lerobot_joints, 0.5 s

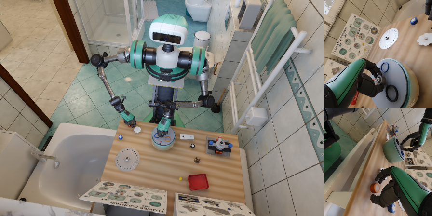R joints -1 76 -27 121 80 -35 -58, 366 -234 21, 28 -6 -96, 20 98 0, 42, tips 15 19 125, 24 75 126, 7 76 126, -10 41 66, -21 40 59. L joints 31 24 -47 119 11 -87 21, 448 37 109, 12 20 -97, -88 48 -1, 21, tips 15 -28 124, 24 -63 125, 6 -64 125, -10 -42 56, -22 -42 50. Torso joints 296. Base. Camera 1046 75 1220, -59 -6 -81, -14 99 3
{"right_j1.pos": -1.2, "right_j2.pos": 75.8, "right_j3.pos": -26.9, "right_j4.pos": 121.4, "right_j5.pos": 80.2, "right_j6.pos": -34.5, "right_j7.pos": -58.0, "right_grip.pos": 44, "right_thumb_x.pos": 15.1, "right_thumb_y.pos": 18.5, "right_thumb_z.pos": 124.6, "right_index_x.pos": 23.8, "right_index_y.pos": 75.5, "right_index_z.pos": 125.6, "right_middle_x.pos": 6.7, "right_middle_y.pos": 75.7, "right_middle_z.pos": 125.9, "right_ring_x.pos": -9.8, "right_ring_y.pos": 40.5, "right_ring_z.pos": 66.1, "right_little_x.pos": -21.2, "right_little_y.pos": 39.6, "right_little_z.pos": 59.1, "left_j1.pos": 31.0, "left_j2.pos": 23.6, "left_j3.pos": -47.2, "left_j4.pos": 119.0, "left_j5.pos": 11.4, "left_j6.pos": -87.4, "left_j7.pos": 21.1, "left_grip.pos": 22, "left_thumb_x.pos": 15.2, "left_thumb_y.pos": -27.9, "left_thumb_z.pos": 124.0, "left_index_x.pos": 24.0, "left_index_y.pos": -63.2, "left_index_z.pos": 125.1, "left_middle_x.pos": 6.2, "left_middle_y.pos": -64.3, "left_middle_z.pos": 124.9, "left_ring_x.pos": -10.0, "left_ring_y.pos": -42.2, "left_ring_z.pos": 55.9, "left_little_x.pos": -22.0, "left_little_y.pos": -42.0, "left_little_z.pos": 50.5, "t1.pos": 296.2, "forward.pos": 0.0, "left.pos": 0.0, "turn_left.pos": 0.0}

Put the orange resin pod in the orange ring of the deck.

{"right_j1.pos": -1.2, "right_j2.pos": 75.9, "right_j3.pos": -26.9, "right_j4.pos": 121.4, "right_j5.pos": 80.3, "right_j6.pos": -34.5, "right_j7.pos": -58.0, "right_grip.pos": 44, "right_thumb_x.pos": 15.2, "right_thumb_y.pos": 18.3, "right_thumb_z.pos": 124.6, "right_index_x.pos": 23.8, "right_index_y.pos": 75.5, "right_index_z.pos": 125.6, "right_middle_x.pos": 6.7, "right_middle_y.pos": 75.7, "right_middle_z.pos": 125.8, "right_ring_x.pos": -9.8, "right_ring_y.pos": 40.5, "right_ring_z.pos": 66.1, "right_little_x.pos": -21.8, "right_little_y.pos": 39.7, "right_little_z.pos": 59.1, "left_j1.pos": 30.2, "left_j2.pos": 23.9, "left_j3.pos": -47.6, "left_j4.pos": 118.2, "left_j5.pos": 10.8, "left_j6.pos": -85.8, "left_j7.pos": 21.3, "left_grip.pos": 6, "left_thumb_x.pos": 17.3, "left_thumb_y.pos": -47.7, "left_thumb_z.pos": 117.9, "left_index_x.pos": 21.7, "left_index_y.pos": -53.6, "left_index_z.pos": 122.1, "left_middle_x.pos": 5.8, "left_middle_y.pos": -54.5, "left_middle_z.pos": 120.9, "left_ring_x.pos": -10.5, "left_ring_y.pos": -41.7, "left_ring_z.pos": 56.6, "left_little_x.pos": -21.6, "left_little_y.pos": -42.0, "left_little_z.pos": 50.3, "t1.pos": 296.2, "forward.pos": 0.0, "left.pos": 0.0, "turn_left.pos": 0.0}
